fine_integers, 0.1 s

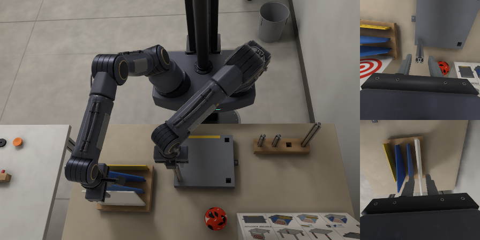R 594 -317 1108, 0 0 -100, 100 0 0, 27. L 489 -96 1078, 1 0 -100, 0 100 0, 40. Base. Camera 821 32 2072, -45 -10 -89, -4 99 -9
59372,-31651,110843,22195,22207,-37,2690,48885,-9553,107777,-33,31365,3,3975,0,0,0

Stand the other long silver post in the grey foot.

59399,-31663,110830,22190,22201,-49,2690,48548,-8327,112100,-35,31368,9,3975,-14,-11,0
